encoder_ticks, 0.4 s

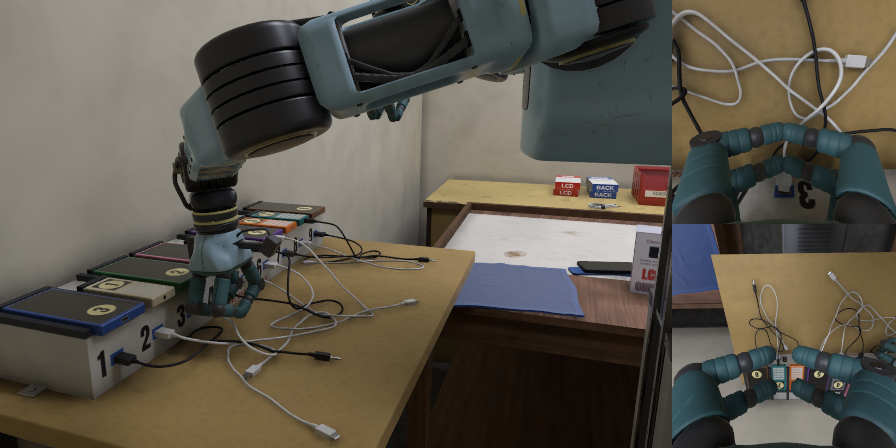R joints 78 61 -61 130 93 -106 -23, 374 -205 1125, 7 0 -100, 0 100 0, 13, tips 19 -14 109, 19 15 109, -19 15 109, -19 -14 109. L joints 72 33 -95 82 81 -75 -40, 487 148 876, -8 -2 -100, 2 100 -2, 0, tips 19 4 108, 19 -5 108, -19 -5 109, -19 5 109. Torso joints 780. Base. Camera 79 779 1199, 36 -90 -24, -93 -37 -1
2936,2741,1352,3529,3109,840,1791,13,19,-14,109,19,15,109,-19,15,109,-19,-14,109,2870,2425,961,2985,2971,1191,1587,0,19,4,108,19,-5,108,-19,-5,109,-19,5,109,780,0,0,2048

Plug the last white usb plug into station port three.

2936,2742,1352,3529,3109,840,1791,13,19,-14,109,19,14,109,-19,14,109,-19,-15,109,2852,2442,989,2951,3033,1225,1511,0,19,-7,97,19,13,90,-19,14,89,-19,-13,89,780,0,0,2048
